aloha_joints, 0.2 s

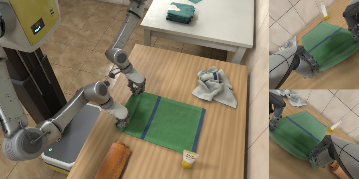R joints 34 41 -84 114 5 -77 96, 477 -120 41, -10 1 -100, 99 -5 -10, 0, tips 17 41 134, 26 54 136, 4 53 135, -11 51 132. L joints 61 36 -114 112 12 -69 120, 488 71 41, -9 1 -100, -99 5 9, 0, tips 17 -41 134, 26 -55 136, 10 -58 137, -11 -51 132. Torso joints 864. Base. Camera 742 -630 990, -22 59 -78, 95 32 -3
[1.065, 0.628, -1.992, 1.947, 0.205, -1.198, 2.096, 0.00, 0.017, -0.041, 0.134, 0.026, -0.055, 0.136, 0.010, -0.058, 0.137, -0.011, -0.051, 0.132, 0.592, 0.718, -1.473, 1.992, 0.085, -1.348, 1.682, 0.00, 0.017, 0.041, 0.134, 0.026, 0.054, 0.136, 0.004, 0.053, 0.135, -0.011, 0.051, 0.132, 0.864, 0.000, 0.000, 0.000]

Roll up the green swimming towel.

[1.137, 0.630, -1.961, 1.915, 0.457, -1.081, 1.979, 0.00, 0.023, -0.084, 0.111, 0.018, -0.028, 0.122, 0.006, -0.042, 0.128, -0.011, -0.052, 0.131, 0.660, 0.721, -1.422, 1.973, 0.341, -1.336, 1.596, 0.00, 0.022, 0.084, 0.110, 0.018, 0.029, 0.122, 0.006, 0.042, 0.128, -0.011, 0.051, 0.132, 0.864, 0.000, 0.000, 0.000]
